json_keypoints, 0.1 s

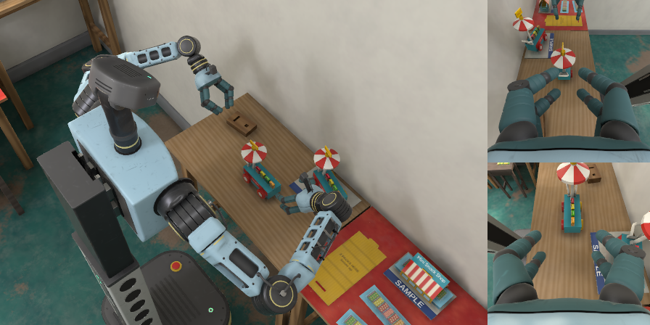R 432 -221 159, 2 77 -64, 100 -3 0, 77, tips 19 -47 130, 19 47 131, -19 46 131, -19 -46 131. L 438 132 246, -4 -82 -57, -100 3 2, 26, tips 19 21 131, 19 -21 131, -19 -21 131, -19 21 131. Base. Camera -230 -840 1578, 35 46 -81, 78 -63 -2
{"right": {"points": [429.4, -312.3, 236.4, 383.9, -219.2, 159.0, 480.7, -221.9, 159.4], "thumb": [18.9, -46.5, 130.4], "index": [18.6, 46.5, 130.9], "middle": [-18.6, 45.6, 131.0], "ring": [-18.6, -46.0, 130.7]}, "left": {"points": [442.7, 229.7, 314.4, 415.2, 132.3, 245.9, 461.6, 130.8, 245.2], "thumb": [18.6, 21.1, 131.2], "index": [18.6, -21.4, 130.7], "middle": [-18.6, -20.9, 130.7], "ring": [-18.6, 21.0, 130.9]}, "base": [0.0, 0.0, 0.000]}

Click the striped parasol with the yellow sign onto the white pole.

{"right": {"points": [430.0, -314.3, 238.6, 384.1, -221.2, 161.5, 480.6, -223.6, 161.5], "thumb": [18.8, -47.0, 130.4], "index": [18.6, 46.6, 131.0], "middle": [-18.6, 45.8, 130.7], "ring": [-18.6, -45.9, 130.4]}, "left": {"points": [442.9, 229.9, 314.3, 415.5, 132.4, 245.8, 461.7, 130.9, 245.1], "thumb": [18.6, 21.6, 131.3], "index": [18.6, -22.1, 130.9], "middle": [-18.6, -21.0, 130.6], "ring": [-18.6, 21.1, 130.8]}, "base": [0.0, -0.1, -0.001]}
